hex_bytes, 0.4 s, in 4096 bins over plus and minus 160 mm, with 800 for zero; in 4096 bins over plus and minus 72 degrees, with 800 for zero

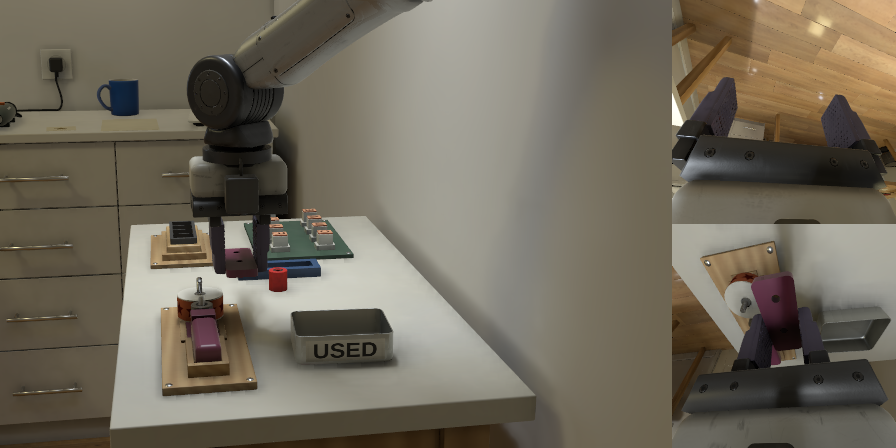R -99 265 928, 0 100 0, 98 0 20, 31. L -495 131 908, 0 100 0, -94 0 -33, 94. Camera 344, 0 24 97, 100 -1 0

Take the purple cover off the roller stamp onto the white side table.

8C49BFA15800800800C54800800800800800800000
